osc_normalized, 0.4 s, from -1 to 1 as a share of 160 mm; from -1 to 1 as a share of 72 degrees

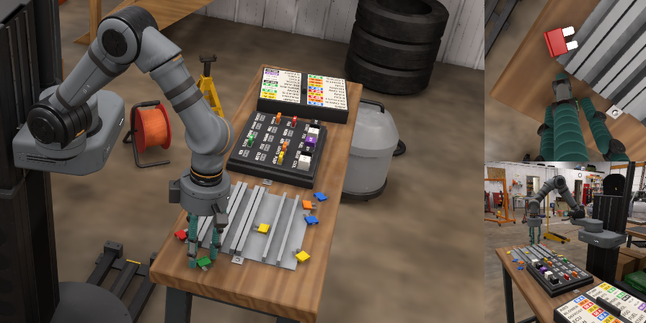R 421 -271 13, 0 0 -100, 32 95 0, 45. Base. Camera 499 -1274 927, -1 83 -55, 99 8 11

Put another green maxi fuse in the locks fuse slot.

[0.002, -0.002, -0.010, 0.000, 0.000, 0.000, 0.50, 0.000, 0.000, 0.000]
